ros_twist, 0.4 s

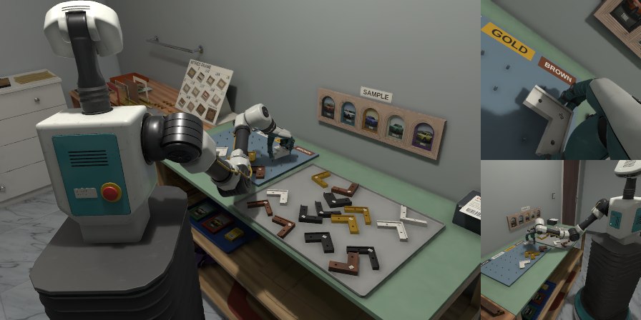R 587 -450 61, 1 -3 -100, 55 -83 3, 69, tips 17 5 125, 24 89 125, 6 89 125, -10 43 56, -22 42 51. Base. Camera -752 -371 754, 88 6 -47, 3 -100 -6

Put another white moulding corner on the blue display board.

twist: {linear: {x: 0.106, y: 0.146, z: -0.001}, angular: {x: 0.01, y: 0.02, z: 0.69}}
gripper: {position: 0.054}
thumb: {thumb_x: -0.003, thumb_y: 0.002, thumb_z: 0.000}
index: {index_x: 0.000, index_y: 0.000, index_z: 0.000}
middle: {middle_x: 0.000, middle_y: 0.000, middle_z: 0.000}
ring: {ring_x: 0.000, ring_y: 0.000, ring_z: 0.000}
little: {little_x: 0.000, little_y: 0.000, little_z: 0.000}
cmd_vel: {linear: {x: 0.000, y: 0.000}, angular: {z: 0.000}}
